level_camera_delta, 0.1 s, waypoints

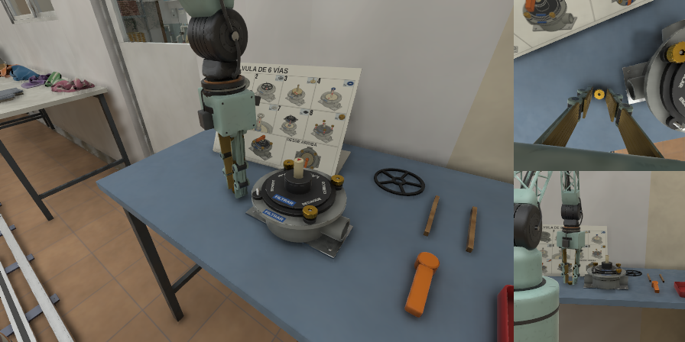R -75 375 524, 0 100 0, 50 0 -86, 37. Base. Camera 406, -3 54 84, 100 6 0

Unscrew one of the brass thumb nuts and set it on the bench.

R499501500500500500503 B500501500
